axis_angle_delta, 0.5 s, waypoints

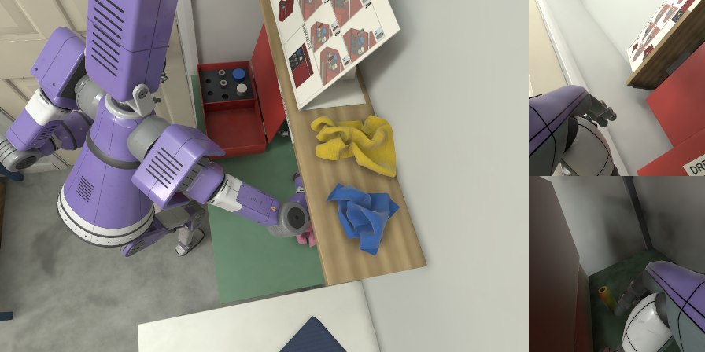R 486 -218 90, -32 76 -57, 93 36 -3, 27, tips 15 18 124, 15 76 126, 7 44 74, -10 41 66. L 285 200 101, 90 -22 -38, -36 9 -93, 96, tips 15 12 123, 21 -106 124, 4 -106 125, -13 -107 122. Base. Camera -83 -467 1113, 34 15 -93, 64 -76 11

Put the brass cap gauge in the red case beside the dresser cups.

right position: 6.8 8.4 -3.3; rotation: -0.15 -0.16 -0.97 0.7; gripper: 2.7; thumb: 0.0 0.0 0.0; middle: 0.0 0.0 0.0; ring: 0.0 0.0 0.0
left position: 0.0 0.0 0.0; thumb: 0.0 0.0 0.0; index: 0.0 0.0 0.0; middle: 0.0 0.0 0.0
base: 0.0 0.0 0.0
